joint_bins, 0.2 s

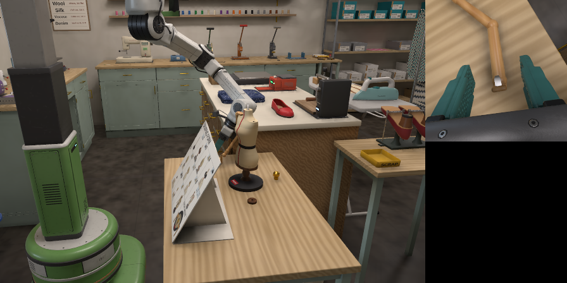R joints -51 69 128 87 -80 -80 -24, 608 63 87, -46 19 -87, 38 93 0, 57. Torso joints 569. Base. Camera 387 -1351 654, 13 93 -35, 99 -14 -1

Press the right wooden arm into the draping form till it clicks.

161 118 119 74 101 90 150 154 128 128 128 128
